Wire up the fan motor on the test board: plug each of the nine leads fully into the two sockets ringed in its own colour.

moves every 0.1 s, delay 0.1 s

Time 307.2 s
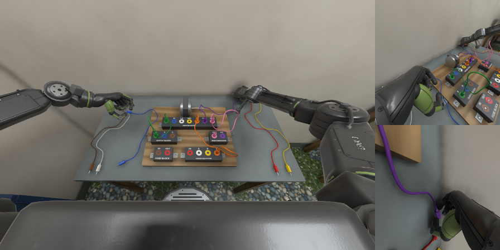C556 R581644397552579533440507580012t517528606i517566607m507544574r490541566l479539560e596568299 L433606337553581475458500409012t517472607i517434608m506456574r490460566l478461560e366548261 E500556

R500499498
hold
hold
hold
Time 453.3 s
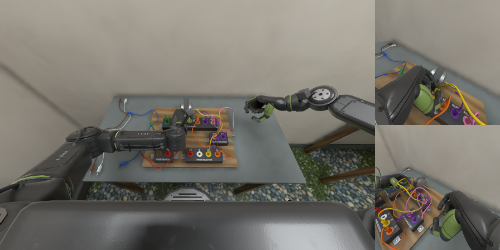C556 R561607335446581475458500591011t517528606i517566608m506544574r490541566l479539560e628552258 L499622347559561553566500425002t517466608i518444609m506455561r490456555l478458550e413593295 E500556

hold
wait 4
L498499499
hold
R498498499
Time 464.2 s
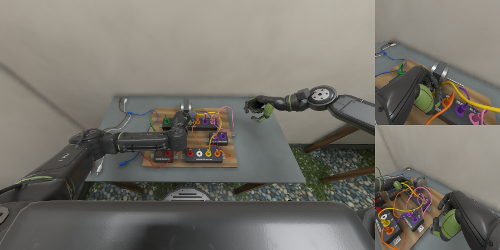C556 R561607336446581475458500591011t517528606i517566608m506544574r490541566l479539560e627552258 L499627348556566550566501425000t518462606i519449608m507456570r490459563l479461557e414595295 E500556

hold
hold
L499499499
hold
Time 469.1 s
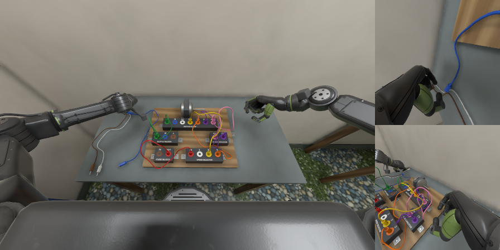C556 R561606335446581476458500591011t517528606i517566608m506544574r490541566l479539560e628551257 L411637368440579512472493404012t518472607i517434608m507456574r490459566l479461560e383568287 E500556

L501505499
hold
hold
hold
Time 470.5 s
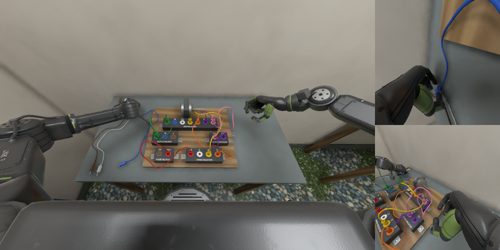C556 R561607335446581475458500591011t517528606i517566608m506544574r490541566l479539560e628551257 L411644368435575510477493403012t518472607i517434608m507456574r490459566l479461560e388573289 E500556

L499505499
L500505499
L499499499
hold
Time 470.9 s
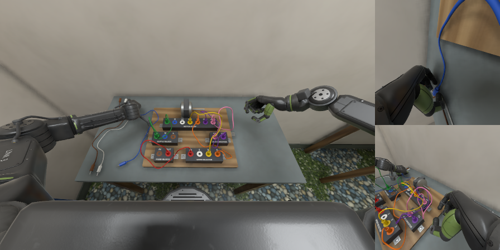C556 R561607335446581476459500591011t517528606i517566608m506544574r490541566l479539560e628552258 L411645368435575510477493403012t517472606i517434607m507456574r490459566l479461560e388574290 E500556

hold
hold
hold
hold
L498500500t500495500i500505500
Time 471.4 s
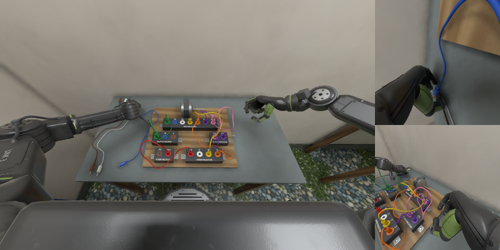C556 R561607335446581475458500591011t517528606i517566608m506544574r490541566l479539560e628552258 L411645368435575510477493403012t517472606i517434608m507456574r490459566l479461560e388574290 E500556

L496500500
Li501505500
Li501505500
Li501505500
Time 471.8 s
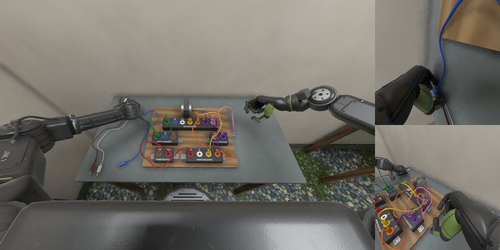C556 R561607335446581476458500591011t517528606i517566608m506544574r490541566l479539560e628552258 L410645368435575510477493403006t517468606i518438608m507456574r490459566l479461560e388574289 E500556

Lt501498500i500505500
Lt501497498i500505498
Lt502485492i503514491m500500497r500500498l500500498
Lt504476485i505522484r500500497
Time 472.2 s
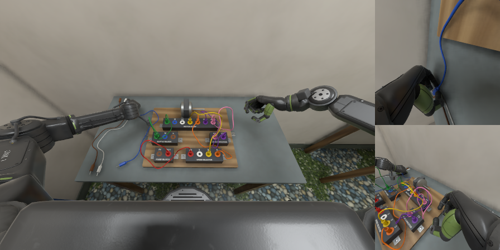C556 R561607335446581476458500591011t517528606i517566608m506544574r490541566l479539560e628552258 L410645368435575510477493403004t517468606i518442608m507456574r490459566l479461560e388574289 E500556

Lt503479488i504519487m500500497l501500497
Lt502484492i503515491m500500497r500500497
Lt502485493i503514492m500500497r500500497l501499498
Lt502481490i503518489m500500497l501500498
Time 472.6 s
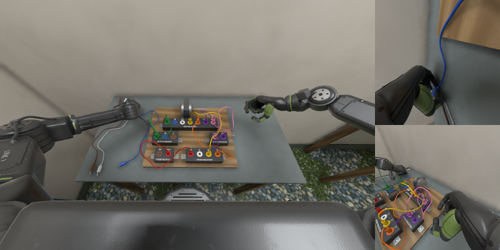C556 R561607335446581476458500591011t517528606i517566608m506544574r490541566l479539560e628552258 L410645368435575510477493403000t517465605i519444607m507456570r490459563l479461557e388574289 E500556

Lt503479487i504520486m500500497r499500497l500500498
Lt503481489i504518488m500500497l500500498
Lt503478487i504521485m500500497r500499497l500500498
Lt503476485i505522483m500500497l500499498
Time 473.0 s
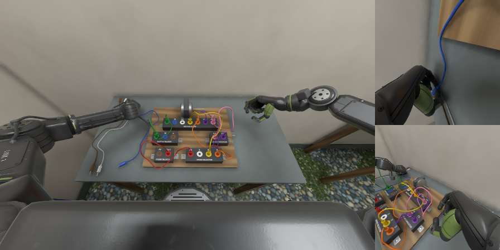C556 R561607335446581476458500591011t517528606i517566608m506544574r490541566l479539560e628552258 L410645368435575510477493403000t518465606i519444608m507456566r490460559l479460554e388574289 E500556

Lt504474483i506524481r500499498l500499498
Lt504474482m500499498
Lr499499499l500499499
Ll500499499
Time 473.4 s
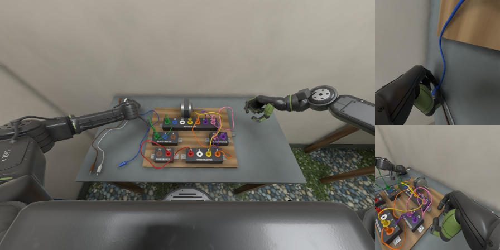C556 R561607335446581476458500591011t517528606i517566608m506544574r490541566l479539560e628552258 L410645368435575510477493403000t518465606i518444608m507456563r490459557l478459552e388574289 E500556

hold
hold
hold
hold
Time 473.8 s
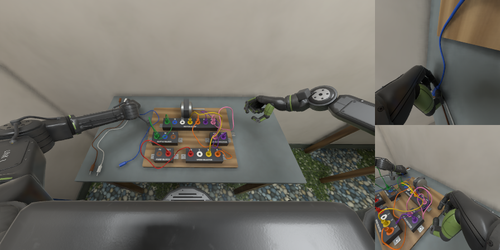C556 R561607335446581476458500591011t517528606i517566608m506544574r490541566l479539560e628552258 L410645368435575510477493403000t518465606i518444608m507455563r490458556l478458551e388574289 E500556

hold
L499498499
L500494500
L500486502500502500500t503476484i506524482r500499499
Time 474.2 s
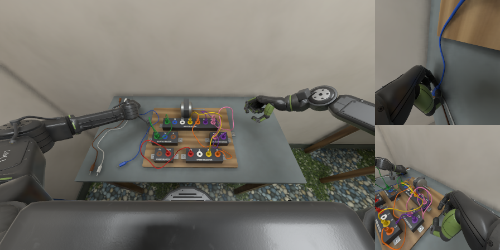C556 R561607335446581475458500591011t517528606i517566608m506544574r490541566l479539560e628552258 L410645368435575510477493403000t519464606i518443608m507455563r490458556l478458551e388574289 E500556

L502478504500505499500t502480488i505521486m500499499l500500499
L505467508501509498500t501484491i504517489m500499498r500499498l500499498
L508459512501513497500t501488494i503514492l500499499
L514457518500518496500r500499500
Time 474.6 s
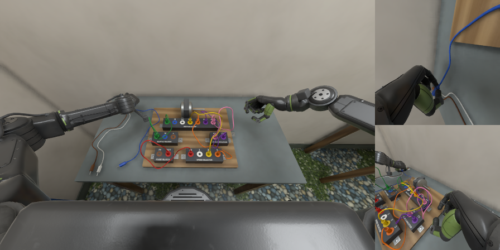C556 R561607335446581475458500591011t517528606i517566608m506544574r490541566l479539560e628551257 L412634371438576517467494406001t518465606i518444608m507454561r490457555l478458550e385569288 E500556

L520460524499522496500t501486492i503515491m500501501l501501501e497477504
L526471526499524496500t501482490i504517489r500500501e503481509
L530485526499526495500t502480488i505519487e509488513
L530506521498526495500t502478486i505521485e512496513
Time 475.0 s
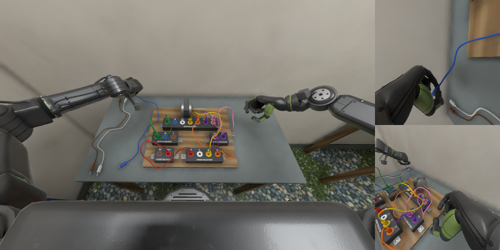C556 R561607335446581475459500591011t517528606i517566608m506544574r490541566l479539560e628551258 L423619383452580535437496422001t518465606i518444608m507455562r490457555l478458550e384560290 E500556

L527521516498525495500t503476484i506523482
L521534509498522496500t503474482i506525480
L514538505499518497500
L507534501500512498500
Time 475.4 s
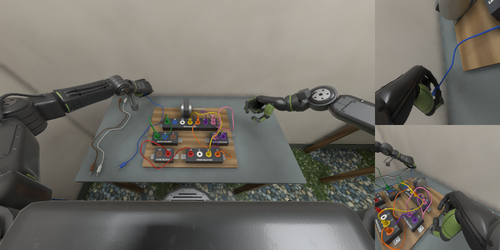C556 R561607335446581475458500591011t517528606i517566608m506544574r490541566l479539560e628551257 L434630390471584546414499449000t519465606i518444608m507455562r490457556l478458550e390560296 E500556

L504527499500508498500
L502517498t502478485i505522483
L500508498t501481489i504519487m500499499r500499498l500499499
L500503498500501500500t501486492i503515491
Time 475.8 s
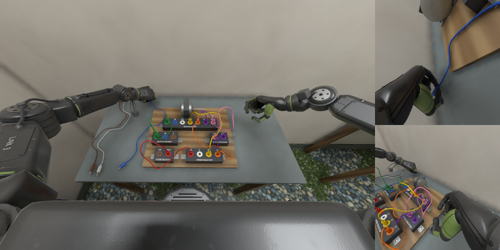C556 R561607335446581476458500591011t517528606i517566608m506544574r490541566l479539560e628551257 L436641390478585548409500458000t519464606i519444608m507455562r490457556l478458550e394566298 E500556

Lt501487493i503514492r500500499
Lm500500501r500500501l500500501
hold
hold
hold
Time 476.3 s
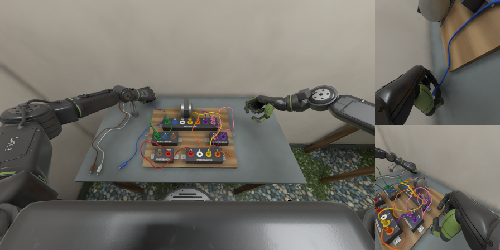C556 R561607335446581475458500591011t517528606i517566608m506544574r490541566l479539560e628551257 L436641390478585548409500458001t518465606i518444609m507454562r490456555l478457550e394567297 E500556

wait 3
L500500499
L500502499
L500504498
L500505499
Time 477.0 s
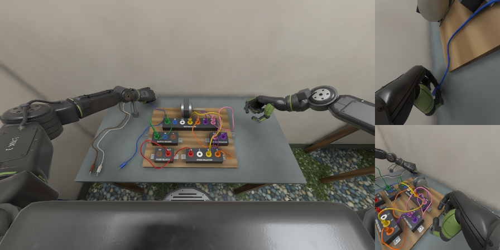C556 R561607335446581475458500591011t517528606i517566608m506544574r490541566l479539560e628551257 L436642390478585548409500458001t518465606i518444609m507454562r490456555l478457550e394568298 E500556

L499504499
L499504499
L499504499
L500505499
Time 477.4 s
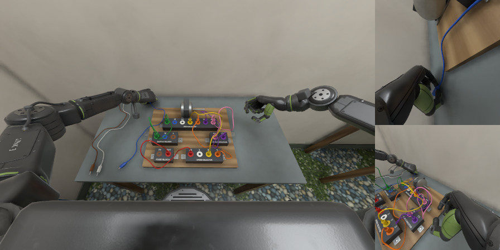C556 R561607335446581475458500591011t517528606i517566608m506544574r490541566l479539560e628551257 L436645390478585548409500458001t518465606i518444609m507454562r490456555l478457550e395569298 E500556

L500504499
L500499498t501485492i503514491r500501500l501501500
Lt501484491i503515490
L499499499
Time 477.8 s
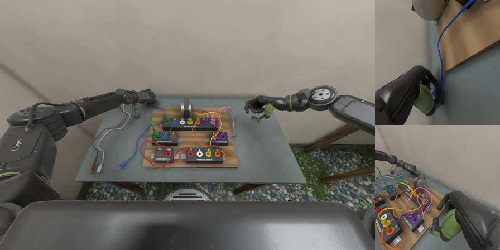C556 R561607335446581476458500591011t517528606i517566608m506544574r490541566l479539560e628551258 L436645390478585548409500458001t518465606i518444608m507454562r490457556l478458551e396570298 E500556

hold
L499499499
hold
Lt501488494i501512493
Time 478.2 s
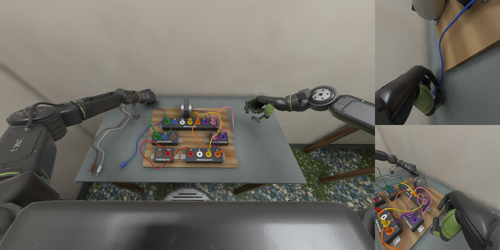C556 R561607335446581475458500591011t517528606i517566608m506544574r490541566l479539560e628551257 L436645390478585548409500458001t518465606i519444608m507454562r490457556l478458550e395570298 E500556

Lt500496498i500505498
Lt500501500i498499500
Lt501503500i496496500
L499500499t501505500i499495500
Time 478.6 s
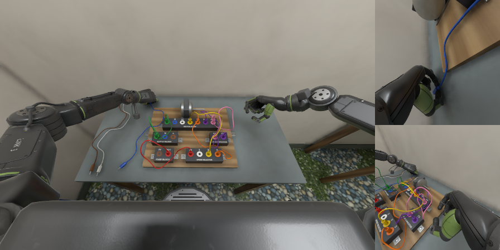C556 R561607335446581476458500591011t517528606i517566608m506544574r490541566l479539560e628551257 L436645390478585548409500458003t518467607i520443609m507454562r490457556l478458550e395570298 E500556

Lt500508500i499490500m500501505r500502504l500501503
Li498490500m500501506r500501504
Lt500501500i498491500m500502508r500502507l501502506
Li497496499m499501507l500501503
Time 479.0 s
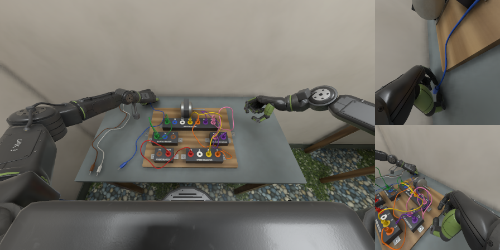C556 R561607335446581475458500591011t517528606i517566608m506544574r490541566l479539560e628551257 L436646390478585548409500458015t518474607i518433608m507455567r490459559l478459553e395570298 E500556

Lt499498499i499501499m499501506r500501506l501501505
Lt500494498i501508498m500500501r500500502l501500502
L500498499t500489495i502514495m500500497r500499498l501500499
L500497499t502486494i503515493r500500497
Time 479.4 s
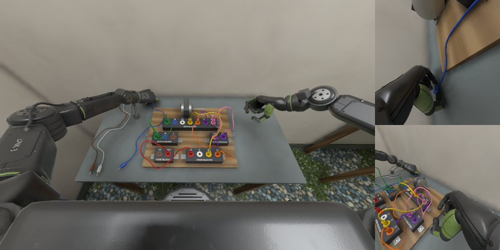C556 R561607335446581475458500591011t517528606i517566608m506544574r490541566l479539560e628551257 L436646390478585548409500458009t517470605i518435606m506457573r490460565l479461558e395570298 E500556

L499494499t500504502i499496502m500500502r500500502l500500502
L499490498t500507503i499493504r500500502l500501503
L499485498t499509503i498492504m500500502r500500502
L499483499t499504501i499497501m500500502r500500501l500500501
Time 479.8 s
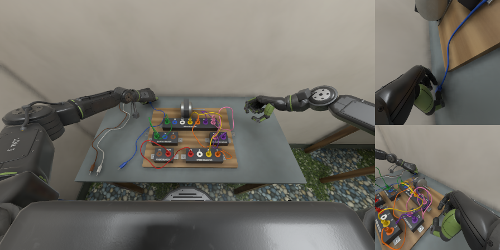C556 R561607335446581475458500591011t517528606i517566608m506544574r490541566l479539560e628551257 L436643390478585548409500458010t518470606i518435608m506457573r490460565l479461559e395569297 E500556

L500482499t500501500i500500499
L499484499t500499500
L499488499i500501500
L500493499
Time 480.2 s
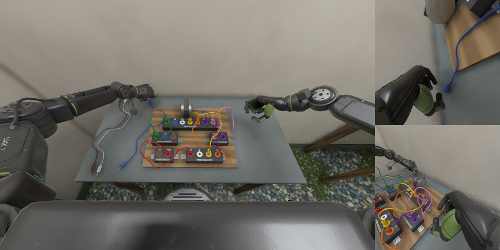C556 R561607335446581475458500591011t517528606i517566608m506544574r490541566l479539560e628551257 L436636390478585548409500458012t517473606i517433607m506457575r490460566l479461559e392565297 E500556

L500496499
hold
hold
hold
L500496499
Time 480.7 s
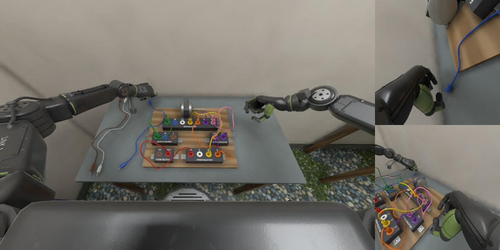C556 R561607335446581475458500591011t517528606i517566608m506544574r490541566l479539560e628551257 L436635390478585548409500458012t517472607i517434608m506457575r490460566l479461559e392564297 E500556

L499492498500499501500
L498484496500497501500
L498475494500494500500
L496464488500489500500
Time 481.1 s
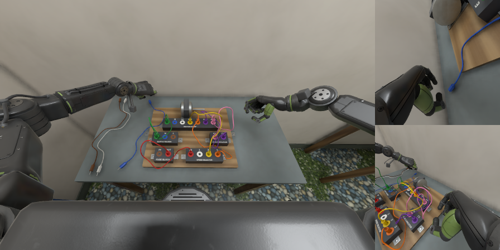C556 R561607335446581475458500591011t517528606i517566608m506544574r490541566l479539560e628551257 L435630389476585547411499455012t517472607i517434608m506457575r490460566l479461559e391562296 E500556

L493457482500483501500
L489456474500477501500
L486461465501473501500e483486484
L481472455501472502500
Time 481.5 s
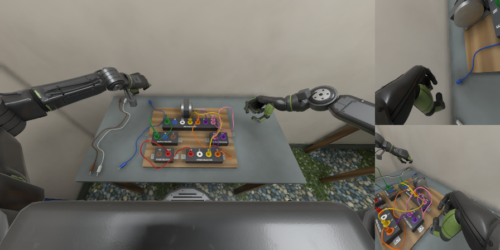C556 R561606335446581475458500591011t517528606i517566608m506544574r490541566l479539560e628551257 L432612380463584539426499432012t517472607i517434608m506457575r490460566l479461559e384555291 E500556

L478483446500471502500
L476493441499471502500
L474499438499471502500
L473501438498470502500
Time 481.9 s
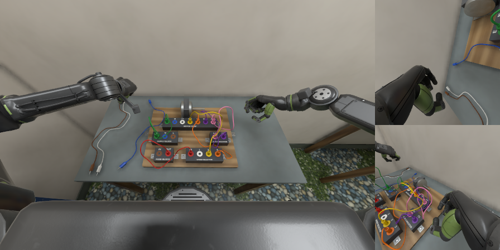C556 R561606335446581476458500591011t517528606i517566608m506544574r490541566l479539560e628551257 L422605356447583520461498408012t517472607i517434608m506457575r490460566l479461559e376552282 E500556

L473501440498470502500e492499487
L473502445498471502500e495498490
L472502451497471502500
L471504457497470501500
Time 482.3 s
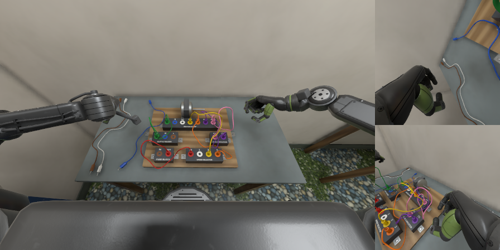C556 R561607335446581475458500591011t517528606i517566608m506544574r490541566l479539560e628552258 L410605331442581495504497400012t517472607i517434608m506457575r490460566l479461559e372553275 E500556

L472507461497470501500
L476515461496471501500
L480523459496473501500e498499496
L485532457497475501500e499493500
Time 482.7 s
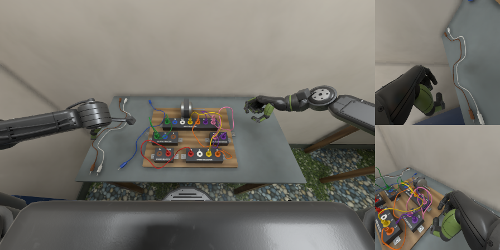C556 R561607336446581475458500591011t517528606i517566608m506544574r490541566l479539560e628552258 L400610312449580469546495411012t517472607i517434608m506457575r490460566l479461559e370555270 E500556

L491539456498476501500e501501503
L495543458498478500500e504511504
L498543464498482500500
L499537472499487500500
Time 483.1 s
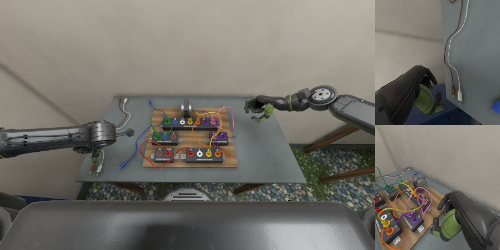C556 R561607336446581476458500591011t517528606i517566608m506544574r490541566l479539560e628552258 L396627293462579451573494432012t517472607i517434608m506457575r490460566l479461559e370555270 E500556

L499528481499491500500
L499519490499495499500
L500511496500498499500
hold
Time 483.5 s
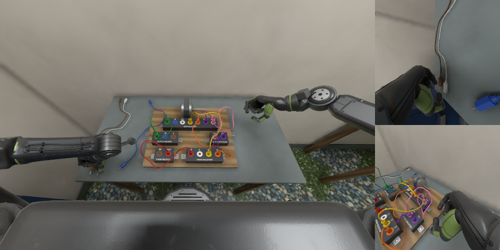C556 R561607336446581475458500591011t517528606i517566608m506544574r490541566l479539560e628552258 L396638286468578446581493441012t517472607i517434608m506457575r490460566l479461559e371561271 E500556

L500500499500500500500
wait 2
L500500499
L500503499500499500500
L501505499500498500500
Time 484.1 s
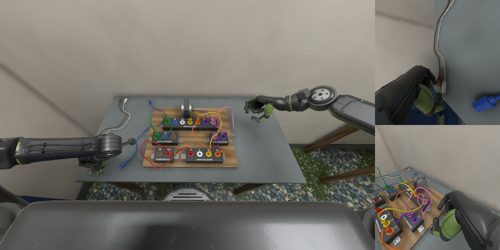C556 R561607336446581475458500591011t517528606i517566608m506544574r490541566l479539560e628552258 L396639286468578446581493441012t517472607i517434608m506457575r490460566l479461559e371562271 E500556

L501505500
L501505500500499500500
L500505499
L499505499
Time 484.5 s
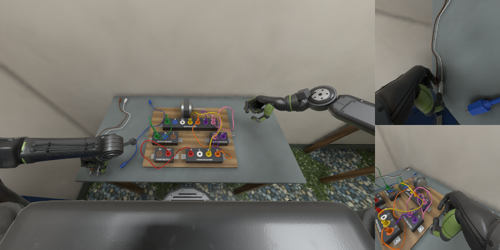C556 R561607336446581475458500591011t517528606i517566608m506544574r490541566l479539560e628552258 L397642286469578445582493443012t517472607i517434608m506457575r490460566l479461559e372563272 E500556

L499505499
L500505499
L500505499
L500505499
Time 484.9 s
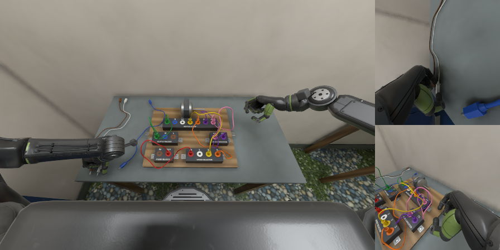C556 R561607336446581476458500591011t517528606i517566608m506544574r490541566l479539560e628552258 L397644286469578445582493443012t517472607i517434608m506457575r490460566l479461559e373564273 E500556

L500499499
hold
hold
hold
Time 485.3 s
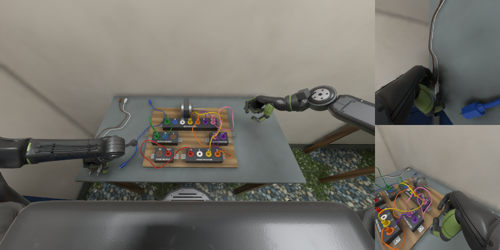C556 R561607336446581476458500591011t517528606i517566608m506544574r490541566l479539560e628552258 L397644286469578445582493443012t517472607i517434608m506457575r490460566l479461559e373565273 E500556

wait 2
L500500500t500497500i500504500
Lt500496500i501505500
L500501500t500496500i501505500
Lt500497500i501505500
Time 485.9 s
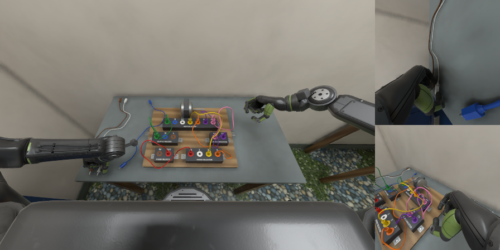C556 R561607336446581475458500591011t517528606i517566608m506544574r490541566l479539560e628552258 L397644287469578445582493443008t517470607i518437608m506457575r490460566l479461559e373565273 E500556

Lt501498498i501504498m500500499
Lt502488493i503513493m500500497r500500498l500500498
Lt503479487i504520486r500500497l501500497
Lt503478487i504519487m500500497
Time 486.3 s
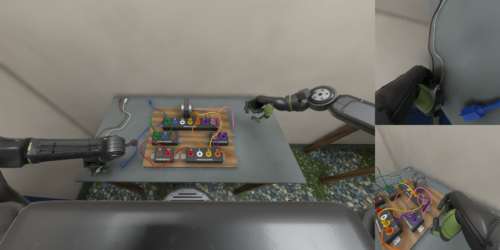C556 R561607336446581475458500591011t517528606i517566608m506544574r490541566l479539560e628552258 L397645287469578445582493443002t518466605i520442605m506457573r490460565l479461558e373565273 E500556

L500500499t503476485i503521487m500500497r500500497l501499497
Lm500500497r500500497
Lt503476483m500500497l500500498
Li505522485m500500497r500500497l500500498
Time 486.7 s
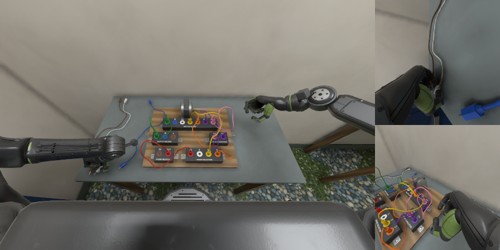C556 R561607336446581475458500591011t517528606i517566608m506544574r490541566l479539560e628552258 L397644287469578445582493443001t519465607i519442607m506457569r491460561l479460555e373565273 E500556

L499500498
L499497499m500500497r499499497l500499498
L500492500501500500500
L501484503502500499500t502478483i505521486m500500497l500499498
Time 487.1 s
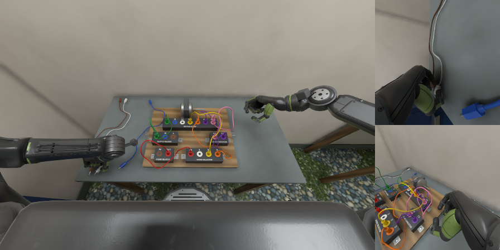C556 R561607336446581475458500591011t517528606i517566608m506544574r490541566l479539560e628552258 L397644287469578445582493443001t519465607i518442607m506457566r490459558l479460553e373565273 E500556

L503477508503500498500t501482487i504517489r500499498
L505470516505501497500t500486490i503513492m500499497r500499497l500499498
L507466523508501495500t499490492i502510494r500499498
L509464529510502494500i502510495m500498499r500499499l500499499
